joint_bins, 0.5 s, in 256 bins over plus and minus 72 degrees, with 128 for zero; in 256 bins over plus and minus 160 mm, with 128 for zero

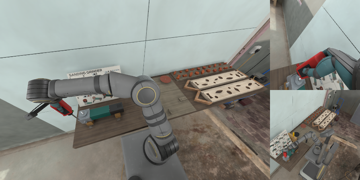R joints -11 30 71 82 123 -62 -127, 341 434 273, 0 0 -100, 82 57 0, 33, tips 25 15 104, 15 62 105, 2 59 104. Torso joints 585. Base. Camera 15 139 674, 63 -17 -76, -27 -96 0

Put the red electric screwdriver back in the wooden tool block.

127 128 129 125 129 125 125 58 122 128 128 128 127 127 128 129 128 128 128 128 128
